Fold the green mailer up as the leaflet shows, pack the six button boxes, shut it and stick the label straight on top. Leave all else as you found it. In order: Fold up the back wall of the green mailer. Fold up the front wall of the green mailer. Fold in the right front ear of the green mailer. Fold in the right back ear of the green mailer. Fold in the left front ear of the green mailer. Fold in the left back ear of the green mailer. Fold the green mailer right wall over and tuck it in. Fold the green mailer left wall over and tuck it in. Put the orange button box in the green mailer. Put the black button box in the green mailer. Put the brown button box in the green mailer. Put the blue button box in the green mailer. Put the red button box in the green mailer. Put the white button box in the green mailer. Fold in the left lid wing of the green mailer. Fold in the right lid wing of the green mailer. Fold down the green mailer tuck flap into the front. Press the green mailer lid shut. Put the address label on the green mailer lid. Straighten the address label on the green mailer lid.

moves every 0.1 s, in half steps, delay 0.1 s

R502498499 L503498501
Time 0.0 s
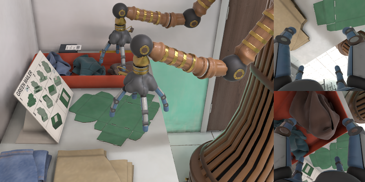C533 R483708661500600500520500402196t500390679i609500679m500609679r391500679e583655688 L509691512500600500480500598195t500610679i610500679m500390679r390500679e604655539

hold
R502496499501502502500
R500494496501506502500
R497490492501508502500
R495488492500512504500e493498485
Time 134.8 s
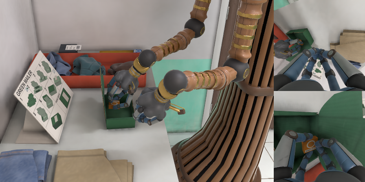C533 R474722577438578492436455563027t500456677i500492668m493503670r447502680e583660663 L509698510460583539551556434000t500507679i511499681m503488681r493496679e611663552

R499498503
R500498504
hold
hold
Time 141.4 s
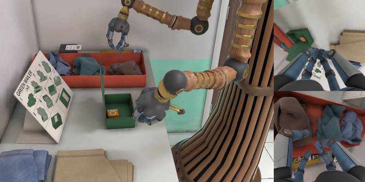C533 R468701691467594489422480560044t500440679i500492668m493503670r440500679e592663680 L509698510461583539551556434000t500507679i511499681m503488681r493496679e611663552

R447498617503502491500
R449498616503502491500
R449498616502502492500
R450504615502502492500
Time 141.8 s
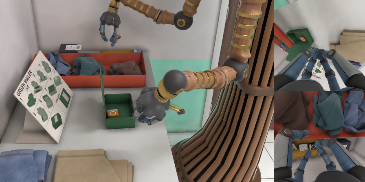C533 R457702714474596490422485560044t500440679i500492668m493503670r440500679e571658686 L509698510461583539551555434000t500507679i511499681m503488681r493496679e611663552

R454528606503502491500
R461558591503502491500
R477592557505502492500
R492610524506502494500
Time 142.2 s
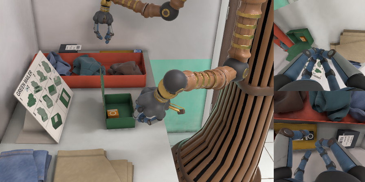C533 R445711739482598490421492561044t500440679i500492668m492503670r440500679e552648696 L509698511461583539551555434000t500507679i511499681m503488681r493496679e611663552

R500594507505502497500
R503564501
R503532498
R502508496503500501500
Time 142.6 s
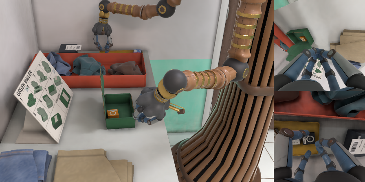C533 R445730741485599492421493561044t500440679i500492668m493503670r440500679e547645699 L509698511461583539551555434000t500507679i511499681m503488681r493496679e611663553

R502498496
hold
hold
hold
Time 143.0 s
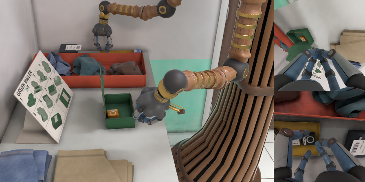C533 R445730741485599493421493561044t500440679i500492668m493503670r440500679e547645699 L509698510461583539551555434000t500507679i511499681m503488681r493496679e611663552

hold
R502498496
hold
hold
hold
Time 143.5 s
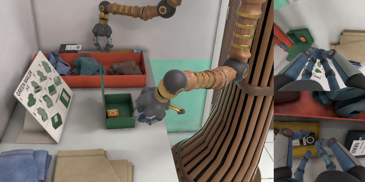C533 R445730741485599493421493561044t500440679i500492668m493503670r440500679e547645698 L509698511461583539551555434000t500507679i511499681m503488681r493496679e611663552

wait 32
R502512499
R500526500500502500500
R500530500
R502528499
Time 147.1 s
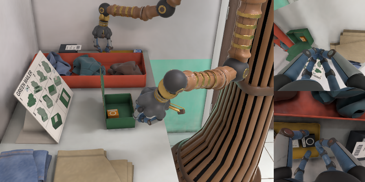C533 R445734741486599493422493562044t500440679i500492668m493503670r440500679e547645699 L509698510461583539551555434000t500507679i511499681m503488681r493496679e611663552

R503524498
R502514499
R503506501
hold
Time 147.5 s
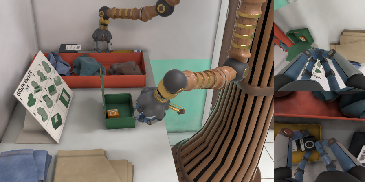C533 R445739741486599493422493562044t500440679i500492668m493503670r440500679e545644700 L509698511461583539551555434000t500507679i511499681m503488681r493496679e611663552

hold
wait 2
Rt500513500r511500500
hold
Rr511500500
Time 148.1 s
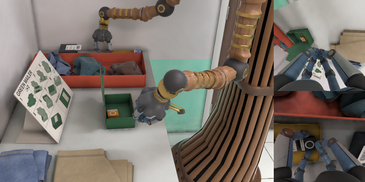C533 R445740741485599493422493562041t500442679i500492668m493503670r442500679e545644700 L509698511461583539551555434000t500507679i511499681m503488681r493496679e611663552

hold
Rt500504500r508499500
Rt500506499r511499499
Rt500508498r513498498
Rt500509497r514497496
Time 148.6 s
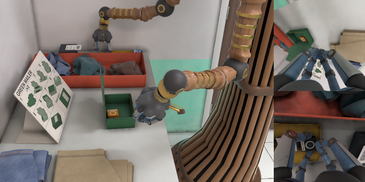C533 R445739741485599493422493562032t500452679i501492669m493503670r450501680e545644700 L509698511461583539551555434000t500507679i511499681m503488681r493496679e611663552

R502498499t500510496
Rt500511496m507487491r512494496
hold
hold
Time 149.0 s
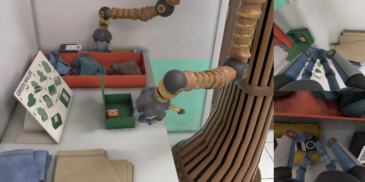C533 R445739741485599493422493562031t500453679i501493669m493504670r452502680e545644700 L509698511461583539551555434000t500507679i511499681m503488681r493496679e611663552

R502470499
R502438499
R503404498499502503500
R505380492499502506500
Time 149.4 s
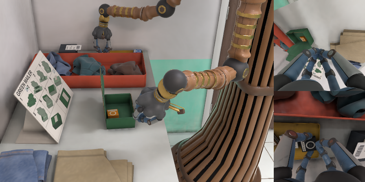C533 R445733741485599493422493562031t500453678i501493669m493504671r452502680e547645699 L509698511461583539551555434000t500507679i511499681m503488681r493496679e611663552

R511374476497500507500
R521386458497500507500
R535422425497498507500
R547456396495498508500
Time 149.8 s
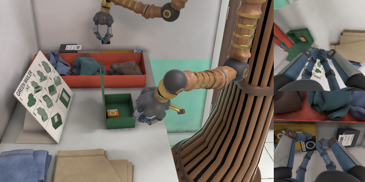C533 R447707736479598492423489563031t500454678i501493669m493504671r452502680e554650694 L509698511461583539551555434000t500507679i511499681m503488681r493496679e611663552

R555482382495500508500
R558494380495500508500
R557500378495500508500
R557502378495500508500
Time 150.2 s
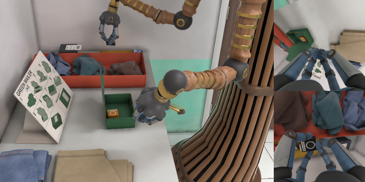C533 R458701711473596491424485563031t500454678i501493669m493504671r452502680e573658685 L509698510461583539551555434000t500507679i511499681m503488681r493496679e611663552

R555502379494498509500
R555500379494498509500
R557500381495498508500
R557502381494498506500
